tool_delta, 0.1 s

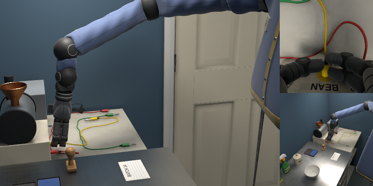R -315 660 1444, -18 98 -5, 24 0 -97, 3, tips 0 -15 159, 15 7 160, -15 13 161. Base. Camera 710, 0 31 95, 100 1 0

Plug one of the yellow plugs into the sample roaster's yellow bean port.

R491500502500500500497t500520487i500486490m500479488 B500500500
